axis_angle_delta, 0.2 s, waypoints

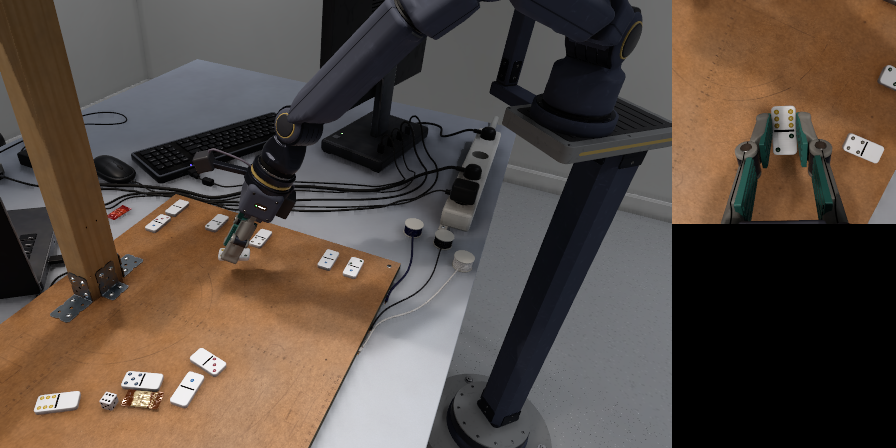R 665 -57 64, 41 -14 -90, -32 -95 0, 23. Camera 774 550 554, -34 -74 -59, -92 38 7

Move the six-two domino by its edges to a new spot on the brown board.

position: 2.6 -3.5 -0.7; rotation: -0.39 -0.88 0.26 0.4; gripper: 0.0
